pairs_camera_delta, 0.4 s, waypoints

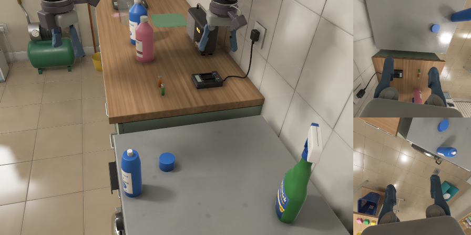R -265 -172 731, -1 77 64, 80 39 -46, 72. L 110 -190 795, -5 78 62, -100 0 -8, 72. Camera 716, 4 -77 -63

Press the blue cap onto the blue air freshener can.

R: position x=+0 y=+7 z=+6 | L: position x=+0 y=+7 z=+5
